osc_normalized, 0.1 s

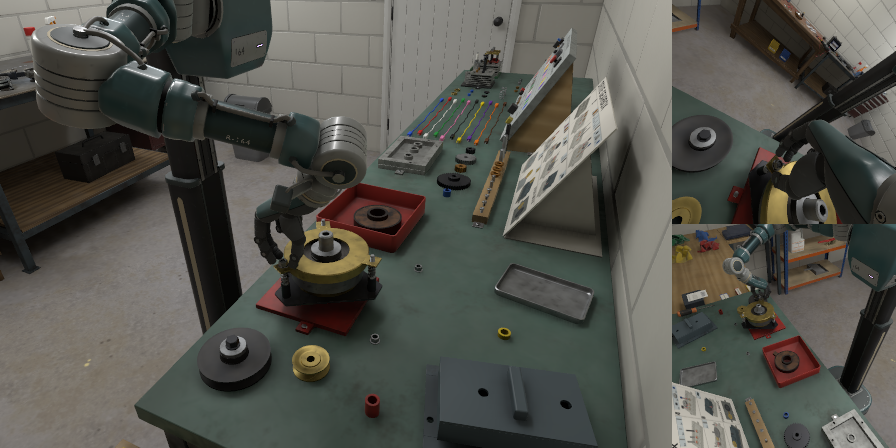R 380 -344 123, 0 2 -100, -99 16 0, 21, tips 14 29 125, 24 65 125, 6 65 125, -10 41 66, -21 39 60. Base. Camera 713 -849 534, -37 78 -51, 91 42 -2

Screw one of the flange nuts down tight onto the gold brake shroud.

[-0.001, 0.004, 0.001, 0.002, 0.009, 0.160, 0.78, 0.000, 0.000, 0.000, 0.000, 0.000, 0.000, 0.000, 0.000, 0.000, 0.000, 0.000, 0.000, 0.000, 0.000, 0.000, 0.000, 0.000, 0.000]
